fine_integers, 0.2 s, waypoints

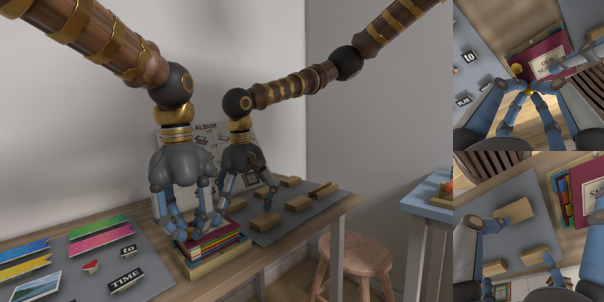R 409 256 856, 3 -3 -100, 76 64 0, 105, tips 0 -63 179, 153 0 150, 0 62 179, -146 0 158. L 277 436 893, 0 0 -100, 53 -85 0, 18, tips 0 19 178, 18 1 178, 1 -18 178, -19 0 178. Base. Camera -126 466 1125, 94 -29 -19, -31 -95 -8
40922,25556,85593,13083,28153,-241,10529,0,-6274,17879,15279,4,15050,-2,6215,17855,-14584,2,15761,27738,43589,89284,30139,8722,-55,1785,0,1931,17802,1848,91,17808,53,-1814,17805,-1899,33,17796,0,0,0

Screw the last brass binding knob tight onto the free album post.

40957,25535,85510,13050,28068,-322,10571,0,-6289,17881,15486,63,14641,-2,6218,17862,-14541,2,15817,27723,43511,88838,30152,8715,-41,344,0,1310,17425,928,141,17311,67,-1007,17403,-1005,118,17362,-12,15,1
